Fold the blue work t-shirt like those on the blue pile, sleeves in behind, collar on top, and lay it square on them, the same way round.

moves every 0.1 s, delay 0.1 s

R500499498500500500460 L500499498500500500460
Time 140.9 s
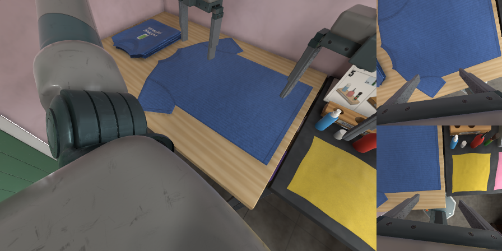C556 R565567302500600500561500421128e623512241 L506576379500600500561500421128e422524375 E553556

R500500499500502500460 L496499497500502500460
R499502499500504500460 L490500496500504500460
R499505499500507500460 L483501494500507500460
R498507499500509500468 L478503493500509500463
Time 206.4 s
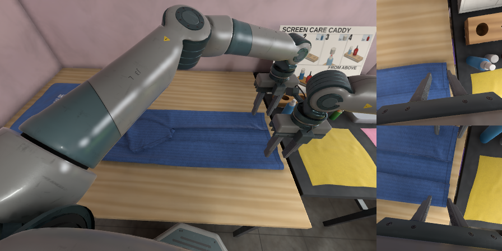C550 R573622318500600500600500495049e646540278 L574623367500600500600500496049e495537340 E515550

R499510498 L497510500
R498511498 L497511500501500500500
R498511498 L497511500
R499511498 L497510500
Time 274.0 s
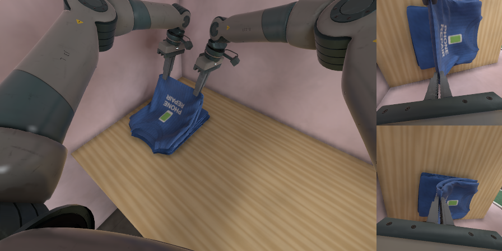C550 R507616391471596498439480423006e569527321 L470616421471596496441479422006e442534354 E515550

R507517506502501498500 L506517505
R507519505 L506518506502502499500e515516502
R506520505502500498500e496523505 L506520506502502499500
R507521506e498529505 L507520506
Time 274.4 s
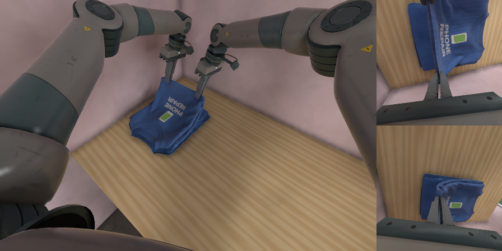C550 R509622393473596499438482424006e568531322 L472622423472596498440481423006e444538354 E515550

R507522506 L507522505502501499500
R507523506501500499500 L506523505
R507522505 L505522505
R506522505502500499500 L505522504501500499500
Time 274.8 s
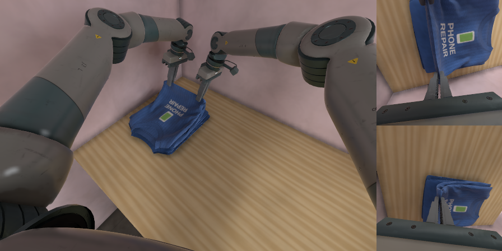C550 R511629395474596500438483423006e568538323 L474629425473596500439483423006e448543355 E515550

R506522504 L505521504
R505521504 L505521503502500499500
R505520503 L504520503
R504519502 L504519502501501500500
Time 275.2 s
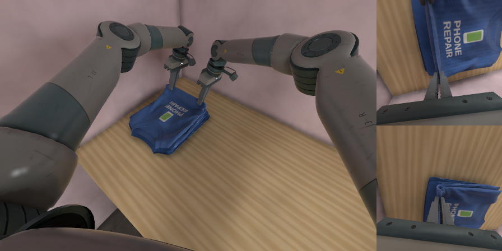C550 R513636398474597501438484423006e567544324 L476636427474597500439484423006e452549355 E515550

R504517502 L503517502
R503516501 L503515501
R503513501 L502513500
R502511499 L502511499
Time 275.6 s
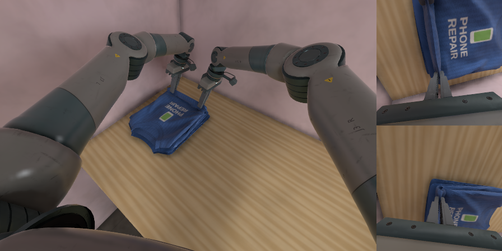C550 R514642399474597501438484423006e566549324 L477643429474597501438484423006e455555354 E515550

R502507499 L501507498
hold
R501501498
hold
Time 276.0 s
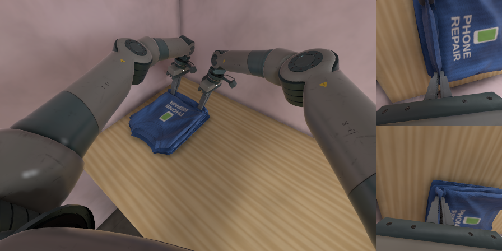C550 R514645400474597501438484423006e565552324 L477645429474597501438484423006e458558354 E515550

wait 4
R501499498
hold
hold
hold
R500500498501500499526 L500500497501500500525
R500501497500500499500 L500499497500500500500
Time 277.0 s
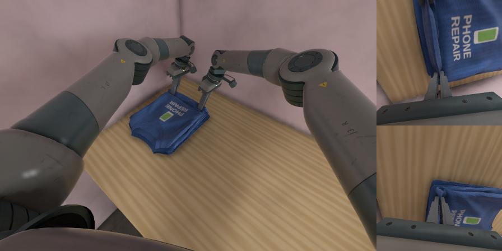C550 R514645400474597501438484423006e565552324 L477645429474597501438484423006e458558354 E515550

R500500497
R500498498 L499497497500499499500
R500497498501500500500
L500496497501500499500
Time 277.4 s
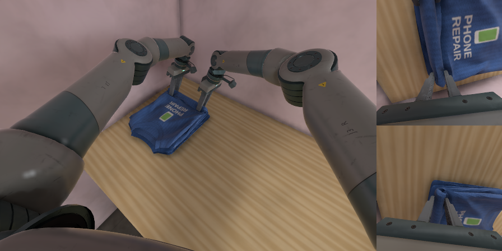C550 R514646399475597501438485423032e565552324 L477646429474597501438484423031e458558354 E515550

R501497498501500499500 L500496497502500499500
R501497499502500499500 L501496498502500499500
R502497500503500497500 L502496499504500497500
R503497501505499496500 L503496501505500496500
